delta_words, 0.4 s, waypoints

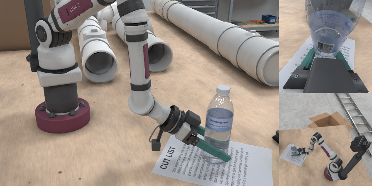R 215 444 634, 85 53 -3, -4 0 -100, 57. Camera 1278, 0 41 91, 100 0 0

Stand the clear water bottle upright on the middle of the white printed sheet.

R down 1 tipaway 0 open 23
